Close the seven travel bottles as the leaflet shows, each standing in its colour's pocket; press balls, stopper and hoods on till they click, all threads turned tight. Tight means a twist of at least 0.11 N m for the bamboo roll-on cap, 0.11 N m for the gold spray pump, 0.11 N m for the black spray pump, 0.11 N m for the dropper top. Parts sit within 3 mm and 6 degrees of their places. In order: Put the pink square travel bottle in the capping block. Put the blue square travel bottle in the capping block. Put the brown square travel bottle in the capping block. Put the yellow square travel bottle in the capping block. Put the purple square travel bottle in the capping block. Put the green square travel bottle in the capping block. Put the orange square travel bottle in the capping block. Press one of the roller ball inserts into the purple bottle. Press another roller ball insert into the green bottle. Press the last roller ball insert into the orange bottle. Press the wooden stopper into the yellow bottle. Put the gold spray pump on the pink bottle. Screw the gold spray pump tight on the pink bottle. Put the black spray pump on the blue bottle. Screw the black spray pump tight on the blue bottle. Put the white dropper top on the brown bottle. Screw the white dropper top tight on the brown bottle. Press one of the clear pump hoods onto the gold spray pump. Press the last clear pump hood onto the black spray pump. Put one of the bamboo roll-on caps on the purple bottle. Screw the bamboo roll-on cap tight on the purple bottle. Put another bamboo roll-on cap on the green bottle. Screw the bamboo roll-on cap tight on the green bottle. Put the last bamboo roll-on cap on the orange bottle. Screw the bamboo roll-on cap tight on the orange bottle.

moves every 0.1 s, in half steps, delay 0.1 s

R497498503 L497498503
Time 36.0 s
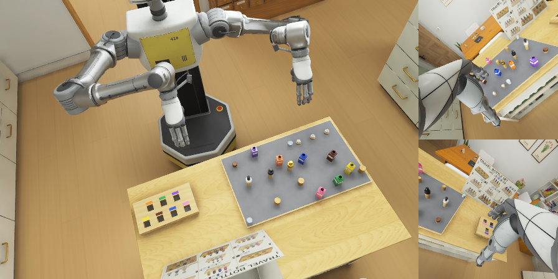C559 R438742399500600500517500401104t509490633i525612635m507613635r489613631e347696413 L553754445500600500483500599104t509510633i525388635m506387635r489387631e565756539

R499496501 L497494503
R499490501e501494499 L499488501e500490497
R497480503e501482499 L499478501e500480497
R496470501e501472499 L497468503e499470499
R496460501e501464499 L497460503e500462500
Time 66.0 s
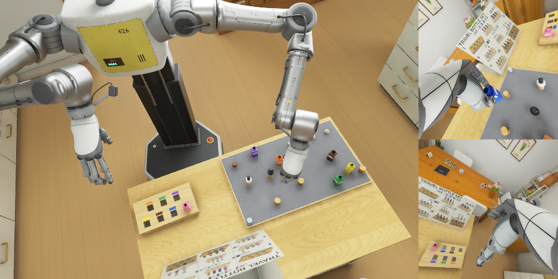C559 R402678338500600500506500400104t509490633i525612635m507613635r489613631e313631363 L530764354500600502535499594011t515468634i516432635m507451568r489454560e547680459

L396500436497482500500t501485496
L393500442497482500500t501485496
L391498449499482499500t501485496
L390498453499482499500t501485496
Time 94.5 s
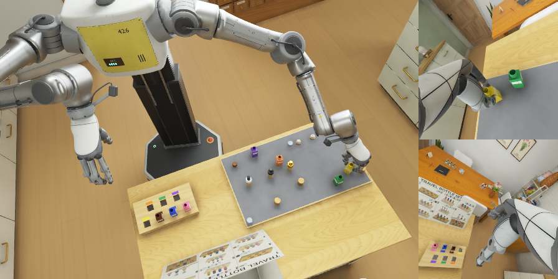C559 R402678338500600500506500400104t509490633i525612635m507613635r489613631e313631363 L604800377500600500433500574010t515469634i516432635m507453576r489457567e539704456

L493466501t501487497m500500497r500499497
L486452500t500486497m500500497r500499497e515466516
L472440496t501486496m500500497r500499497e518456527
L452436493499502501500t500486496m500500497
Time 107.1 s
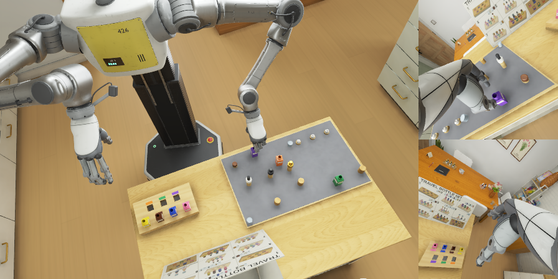C559 R402678338500600500506500400104t509490633i525612635m507613635r489613631e313631362 L506789403500600500471500596022t514475634i516422636m507453580r489456571e542691488

L500508503500504500500
L500518503500506500500
L500528503
L497534503500502500500
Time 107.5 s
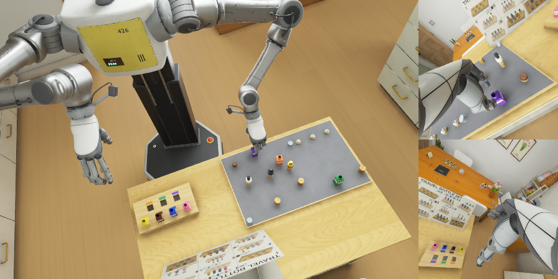C559 R402678338500600500506500400104t509490633i525612635m507613635r489613631e313631362 L506791403500600500473500596022t514475634i516422636m507453580r489456571e541692489

L497534503
L499528501
L499520501
L499512501
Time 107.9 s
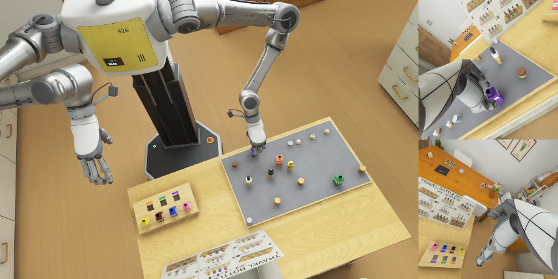C559 R402678338500600500506500400104t509490633i525612635m507613635r489613631e313631362 L507798403499600500474499597022t514475634i516422636m507453580r489456571e539698490

hold
hold
hold
L497498503t501497500i500505499
L496500504t501496500i500507499
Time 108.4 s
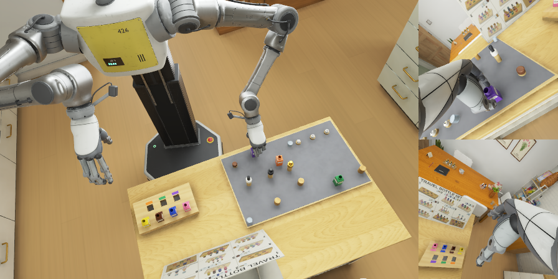C559 R402678338500600500506500400104t509490633i525612635m507613635r489613631e313631362 L507800403499600500474499597022t514475634i516422636m507453580r489456571e538700490

Lt501496500i500506500
Lt501497500i500504500
Lt501497500i500504500
Lt500497500i500505500
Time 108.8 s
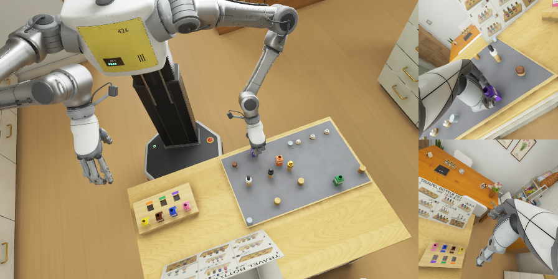C559 R402678338500600500506500400104t509490633i525612635m507613635r489613631e313631362 L506800404500600500474500597014t515471634i517428636m507453580r489456571e538700490

Lt501497500i499500500
Li500504499
Lt500492498i501510497m500500497r500500498
L499496501t501488496i503515495r500500497
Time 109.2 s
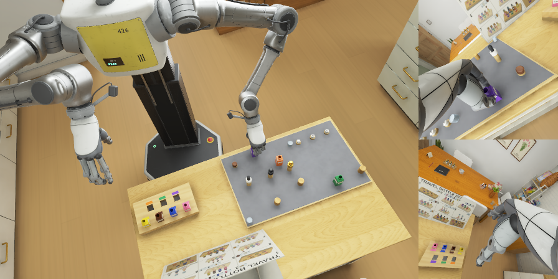C559 R402678338500600500506500400104t509490633i525612635m507613635r489613631e313631362 L506800404499600500474499597012t515469634i516430636m507453580r489456571e538700490

L499492501t501487496i502514496m500500496r500500497e506492492
L497484500t501486496i502514496m500500497r500500497
L490474495t501486496m500500497r500500497
L480466491t501486496m500500497r500500497
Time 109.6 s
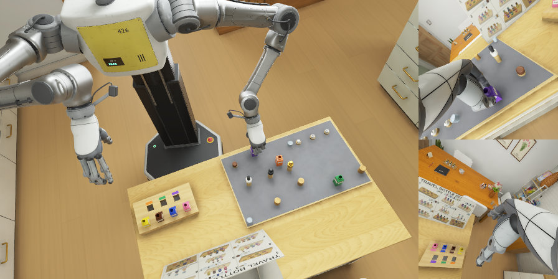C559 R402678338500600500506500400104t509490633i525612635m507613635r489613631e313631362 L506799404500600500474500597010t515469634i517432635m507453576r489456567e539698489

L460464480t501486496m500500497r500499497
L441468470t501486497m500500497r500499497
L422476458500498500500t501486497m500500497r500499497
L412480451t501486496m500500497e478570447
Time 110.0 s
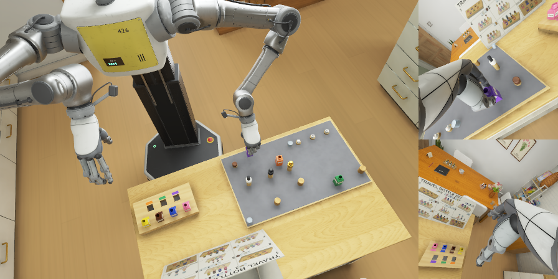C559 R402678338500600500505500400104t509490633i525612635m507613635r489613631e313631362 L499793400499600500474500596010t515469634i517432635m507453572r489455563e539699486

L407486448500498500500t501486496m500499497r500499498e471580440
L405488449500498500500t501486496e461584435
L405490449500498500500t501486496r500499499e454584434
L405488449500498500500t501486496e447582429
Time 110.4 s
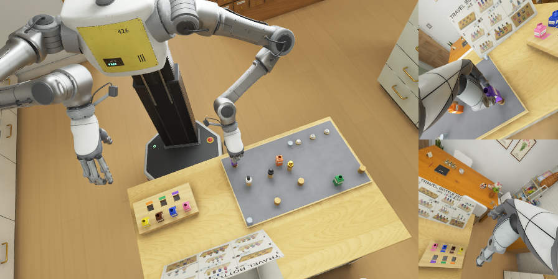C559 R402678338500600500505500400104t509490633i525612635m507613635r489613631e313631362 L481790389500600500472500596011t515469634i516432635m507452568r489454560e533715475

L404490448500498500500t500486496e439578426
L405490449500498500500t500486496e433572423
L404490448500498500500t500486496e429566421
L405490449500498500500t500486496e425560420
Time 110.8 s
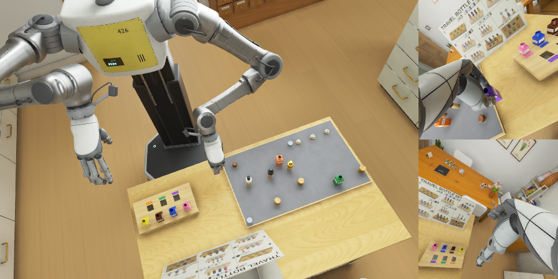C559 R402678338500600500505500400104t509490633i525612635m507613635r489613631e313631362 L462788378500600500470500595011t515469634i516432635m507452568r489454560e521731460

L407488448499498499500t500486496e420552421
L405490449500498500500t500486496e417546421
L405490449500496500500t500486496e416538422
L407494450t500486496e415530427
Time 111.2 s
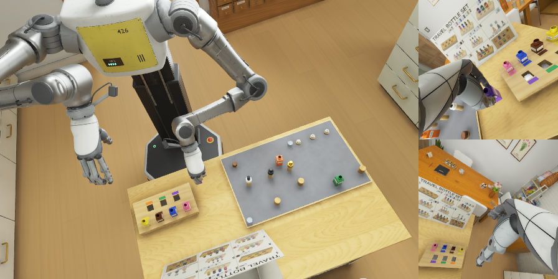C559 R402678338500600500505500400104t509490633i525612635m507613635r489613631e313631362 L442787367500600500469500595011t515469634i516432635m507452568r489454560e505743445

L415500454t500486496e421520437
L429508460t500486496e432514448
L446516471499498501500t500486496e449510466
L462520480t500486496
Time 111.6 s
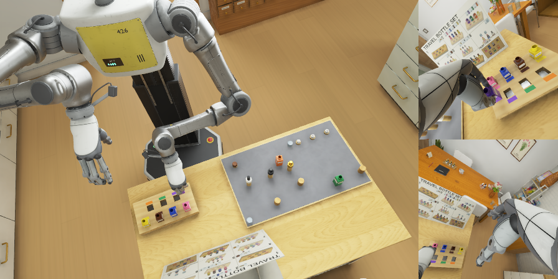C559 R402678338500600500505500400104t509490633i525612635m507613635r489613631e313631362 L425787357500600501467499595011t515469634i516432635m507452568r489454560e489747432

L480518491t500486496
L493514498t500486496
L499508501t500486496
Lt500486496
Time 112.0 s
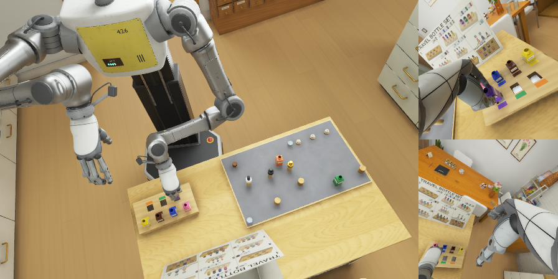C559 R402678338500600500506500400104t509490633i525612635m507613635r489613631e313631362 L420791354500600500467500594011t515469634i516432635m507452568r489454560e483749429

Lt500486496
Lt500486496
Lt500486496
Lt500486496
Lt500486496
Lt500486496
Lt500486496
L500498503t500486496
Lt500486496
Lt500486496
Lt500486496
Lt500486496
L501500501t500486496
L500502500t500486496
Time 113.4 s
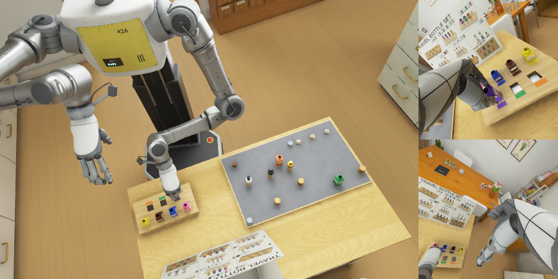C559 R402678338500600500506500400104t509490633i525612635m507613635r489613631e313631362 L420792354499600500467500594011t515469634i516432635m507452568r489454560e483749430

L499506501t500486496
L499508501t500486496
L500508503t500486496
L500508503t500486496
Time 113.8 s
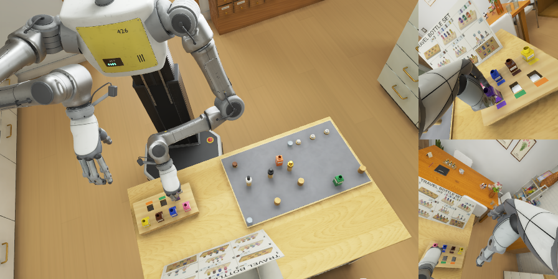C559 R402678338500600500506500400104t509490633i525612635m507613635r489613631e313631362 L420793354499600500467500594011t515469634i516432635m507452568r489454560e483749430

L499510501t500486496
L499510501t499486496
L500510503t499486496
L500508503t499486496
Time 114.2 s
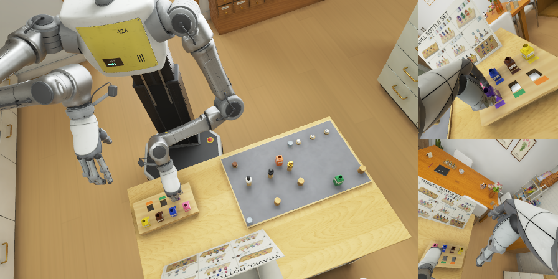C559 R402678338500600500506500400104t509490633i525612635m507613635r489613631e313631362 L420796354500600500467500594011t515469634i516432635m507452568r489454560e483749430

L500508503t499486496
L499508501t499486496
L500510500t499486496
L500510500t499486496
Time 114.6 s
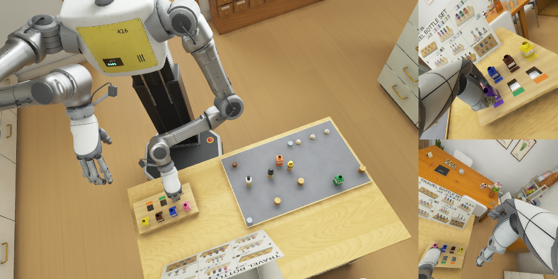C559 R402678338500600500506500400104t509490633i525612635m507613635r489613631e313631362 L420798354499600500467500594011t515469634i516432635m507452568r489454560e483750431

L500506503t499486496
Lt499486496
L500500503t499486496
Lt499486496
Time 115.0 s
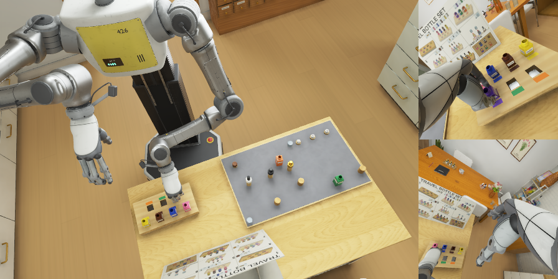C559 R402678338500600500506500400104t509490633i525612635m507613635r489613631e313631362 L420799354499600500467500594011t515469634i516432635m507452568r489454560e482750431

Lt499486496
Lt499493498i501507498
L500498503t500501500i500501500
L500496503i500499500
hold
L501492501t500501500i500499500
L501486501e503496489
L499474501t499505500i500495500m500500501r500500501e505494487
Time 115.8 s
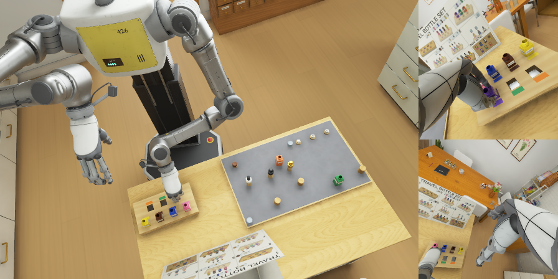C559 R402678338500600500506500400104t509490633i525612635m507613635r489613631e313631362 L420799354499600500467500594014t515470634i516429636m507452568r489454560e483750432

L499462501t499506500i500494500m500501505r500502505e503494486
L499444501t499504500m500500506r500503507e502492484
L500428503m500500507r500502507e501492480
L507412496m500500506r500501505e504488472
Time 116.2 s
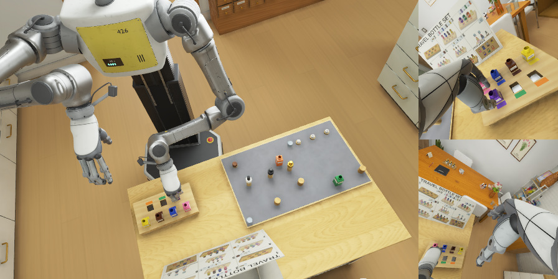C559 R402678338500600500506500400104t509490633i525612635m507613635r489613631e313631362 L420791354499600500467500594022t514476634i516424636m507452573r489456565e484749429

L520402486m500501504r500500504e510482464
L540408473m500500502e524474464
L568430458m500500502e542466469
L588456450e559462481
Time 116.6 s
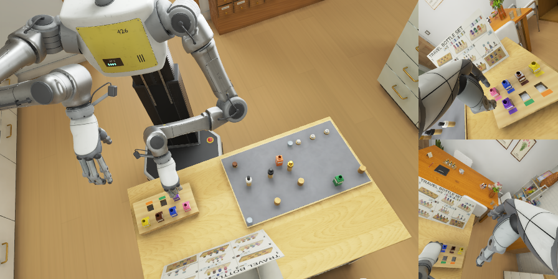C559 R402678338500600500506500400104t509490633i525612635m507613635r489613631e313631362 L424773351499600500467500594022t514476634i516423636m507453578r489457571e487745424

L599476451
L606488455499502499500
L609494461
L610496465e569460518
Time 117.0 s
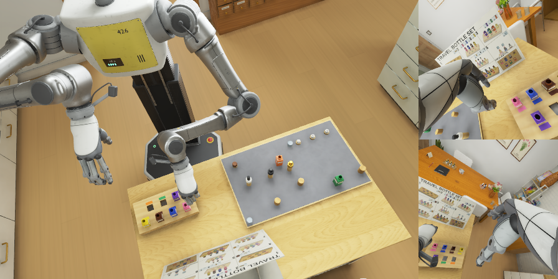C559 R402678338500600500506500400104t509490633i525612635m507613635r489613631e313631362 L444767341500600500467500594022t514476634i516423636m507453580r489457571e500738423

L610496471
L610496476500502500500
L614496481
L615496485e556458530
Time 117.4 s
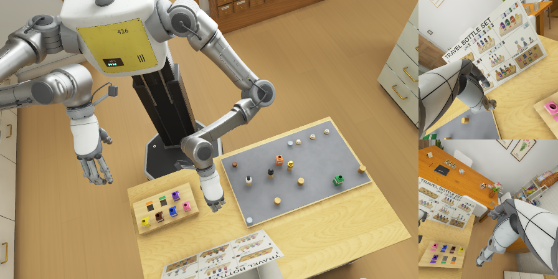C559 R402678338500600500506500400104t509490633i525612635m507613635r489613631e313631362 L467767334500600501468499595022t514476634i516423636m507453580r489457571e513730427

L615496491e554456531
L615496496e550456533
L613496501e544458532
L613496503
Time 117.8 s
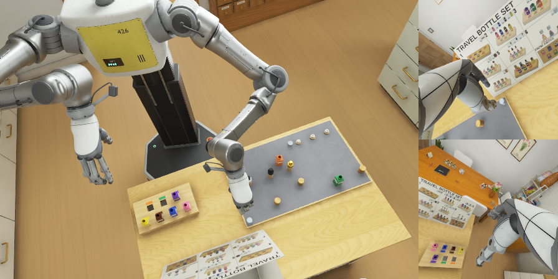C559 R402678338500600500506500400104t509490633i525612635m507613635r489613631e313631362 L491767331500600501469499595022t514476634i516423636m507453580r489457571e525721434

L613494506
L614496513497502500500
L613496518
L612496523
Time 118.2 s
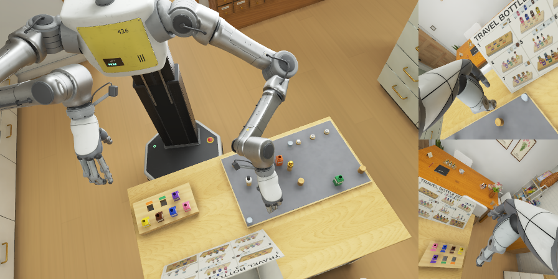C559 R402678338500600500506500400104t509490633i525612635m507613635r489613631e313631362 L515766332499600500469500595022t514476634i516423636m507453580r489457571e533712442

L611494525
L611496530e528452523
L609496534
L608494539500502500500
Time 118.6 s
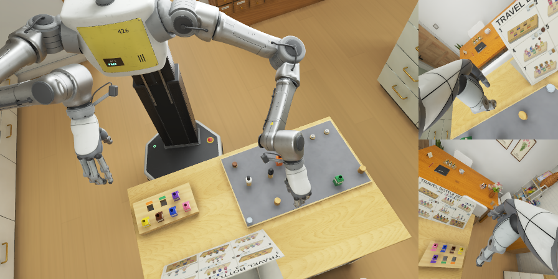C559 R402678338500600500506500400104t509490633i525612635m507613635r489613631e313631362 L539766337499600500470500595022t514476634i516423636m507453580r489457571e539702449

L606496543
L605494547
L603496551
L600498557500500497500
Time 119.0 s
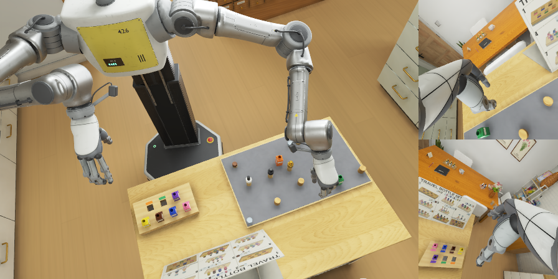C559 R402678338500600500506500400104t509490633i525612635m507613635r489613631e313631363 L561766345499600500471500596022t514476634i516423636m507453580r489457571e544692454

L596504564
L588518568
L576540566500502500500
L555560553
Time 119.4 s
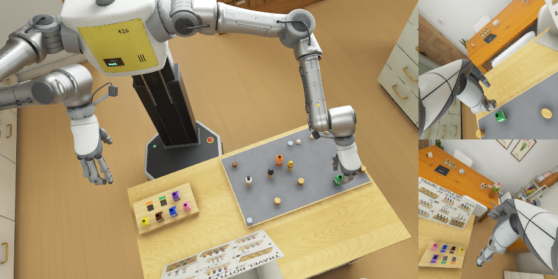C559 R402678338500600500506500400104t509490633i525612635m507613635r489613631e313631363 L582768357500600500471500596022t514476634i516423636m507453580r489457571e546685459

L530572532
L511572514
L500562506
L497544503
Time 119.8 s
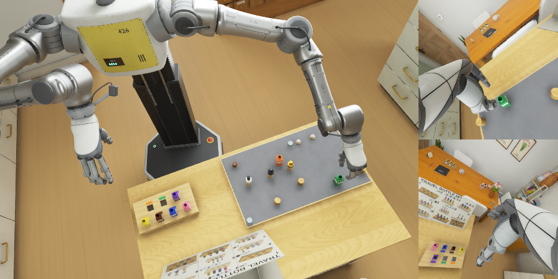C559 R402678338500600500506500400104t509490633i525612635m507613635r489613631e313631363 L590782364499600500472500596022t514476634i516423636m507453580r489457571e544693457

L497524503
L497512503
hold
L497498503
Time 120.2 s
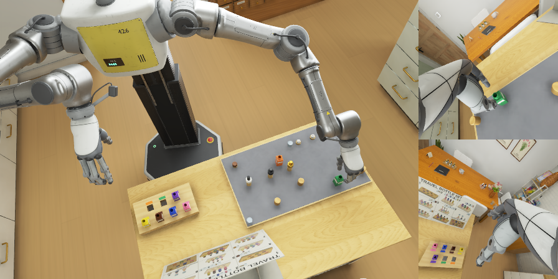C559 R402678338500600500505500400104t509490633i525612635m507613635r489613631e313631363 L590789364499600500472500596022t514476634i516423636m507453580r489457571e542698455

hold
hold
hold
hold
L494494503
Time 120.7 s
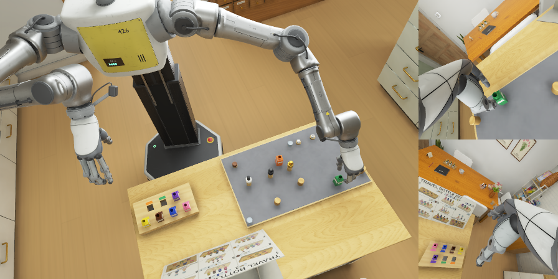C559 R402678338500600500506500400104t509490633i525612635m507613635r489613631e313631363 L590789364499600500472500596022t514476634i516423636m507453580r489457571e542698455

hold
hold
hold
L496506501
L496516501
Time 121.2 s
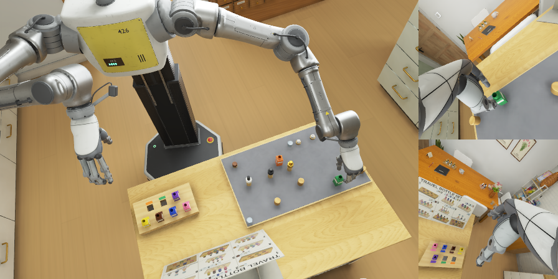C559 R402678338500600500506500400104t509490633i525612635m507613635r489613631e313631363 L590789364499600500472500596022t514476634i516423636m507453580r489457571e542698455

L496528501500498500500
L497534500
L497532500
L497528503
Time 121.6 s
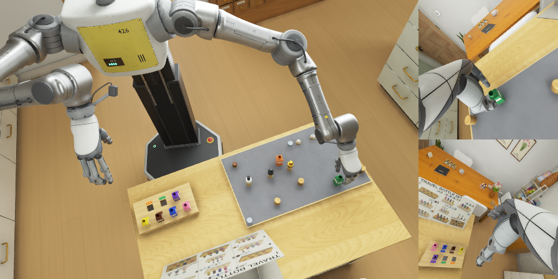C559 R402678338500600500506500400104t509490633i525612635m507613635r489613631e313631363 L590795364499600500471500596022t514476634i516423636m507453580r489457571e540702453

L497518503
L497508503
L497500503
hold
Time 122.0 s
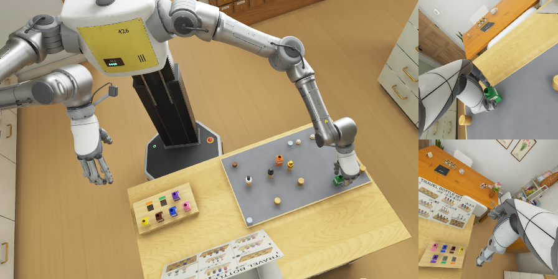C559 R402678338500600500506500400104t509490633i525612635m507613635r489613631e313631363 L590800364499600500471500596022t514476634i516423636m507453580r489457571e538706450

hold
hold
L497498503t501497500i500504500
Lt501495500i500506500
L497498503i500506500
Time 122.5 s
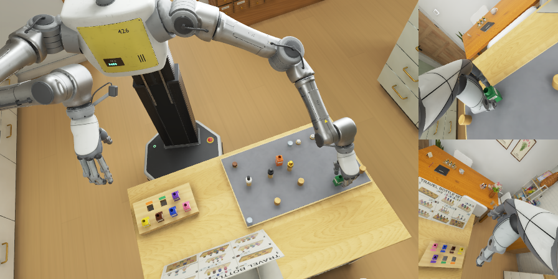C559 R402678338500600500506500400104t509490633i525612635m507613635r489613631e313631363 L590800364499600500471500596021t514475634i516424636m507453580r489457571e538706450

Lt501496500i500506499
Li500506500
Lt500497500i500505500
Li500503499
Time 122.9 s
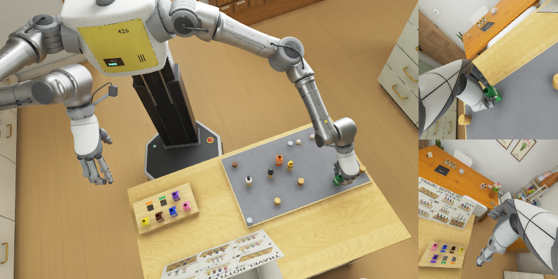C559 R402678338500600500506500400104t509490633i525612635m507613635r489613631e313631363 L590800364499600500471500596013t515471634i516430636m507453580r489457571e538706450

Lt500492498i501507497m500500498r500500498
Lt501487496i502512495m500500496r500500497
Lt501486496i502512496r500500497
L496490501t501486496i502513496m500500497r500500497
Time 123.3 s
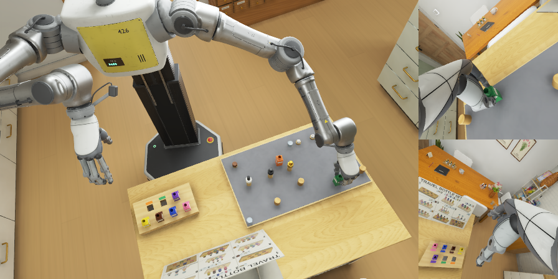C559 R402678338500600500506500400104t509490633i525612635m507613635r489613631e313631363 L590800364499600500471500596011t515470634i517432635m507453578r489456569e538706450

L496480501t501486497m500500497r500500497
L490468501499502499500t501486497m500500497r500500497
L479458501499504499500t501486497m500500497r500499497
L453458500500510500500t501487496m500500497r500499497
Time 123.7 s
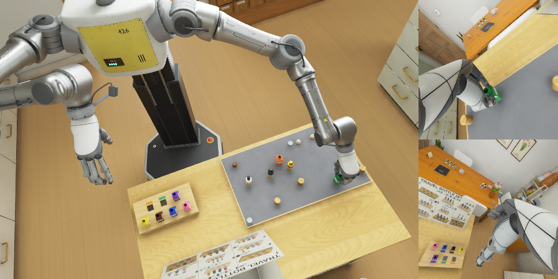C559 R402678338500600500506500400104t509490633i525612635m507613635r489613631e313631363 L589797364500600500472500596011t515469634i517432635m507453574r489456565e539704452

L428462496500516500500t501487496m500500497r500499497e516466529
L405472496500522500500t501487496m500500497
L391478492499526501500t501487496m500499497r500499498
L383484492500528503500t501487496
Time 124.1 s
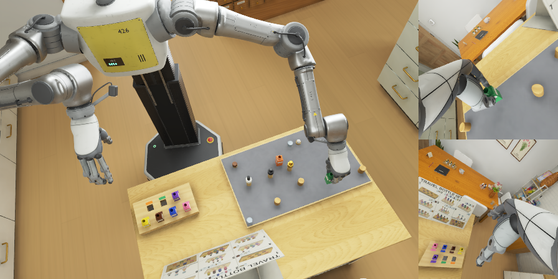C559 R402678338500600500506500400104t509490633i525612635m507613635r489613631e313631363 L576790363501600500482500598011t515469634i517432635m507453570r489455562e542697460

L381488491500528503500t501487497r500498499
L381490491500528503500t501487497
L383490492500528503500t501487497
L381490494500528500500t501486496
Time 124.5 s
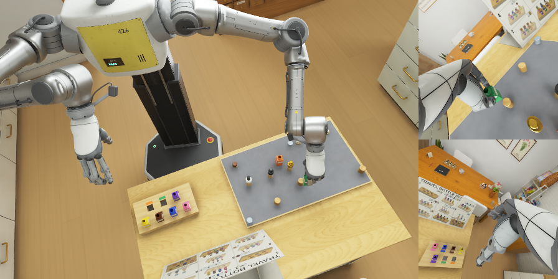C559 R402678338500600500506500400104t509490633i525612635m507613635r489613631e313631362 L553788361500600500501500600011t515469634i517432635m507452568r489453560e543697464

L381490494500526500500t501486496
L381490491500528503500t500487496
L383490489500528503500t500487496
L384490491500528503500t500487497
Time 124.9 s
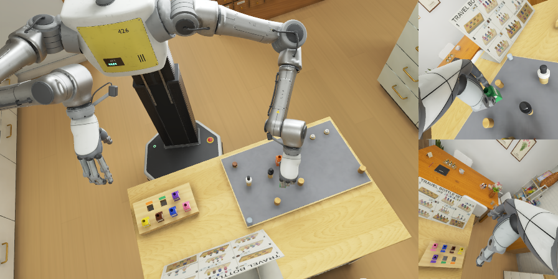C559 R402678338500600500506500400104t509490633i525612635m507613635r489613631e313631362 L529786359500600500520500598011t515469634i516432635m507452568r489453560e542700464

L383490492501528501500t500487497
L384488491500528500500t500487497
L383490492500526500500t500486496
L386490492499526501500t500486496
